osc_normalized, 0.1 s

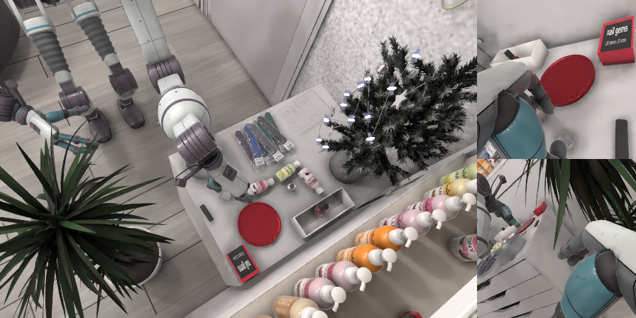R 430 -87 13, 16 92 -35, 98 -17 0, 119, tips 21 -14 152, 30 130 154, 6 130 155. L 870 201 44, 0 0 -100, -79 -61 0, 27, tips 24 -26 133, 25 -91 135, 8 -54 93. Camera 1056 7 932, -28 29 -91, 52 85 11

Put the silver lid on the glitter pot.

[0.000, 0.000, 0.000, 0.000, 0.000, 0.000, -1.00, 0.000, 0.000, 0.000, 0.000, 0.000, 0.000, 0.000, 0.000, 0.000, -0.007, 0.004, -0.035, 0.000, 0.000, 0.000, 0.55, 0.000, 0.000, 0.000, 0.000, 0.000, 0.000, 0.000, 0.000, 0.000]
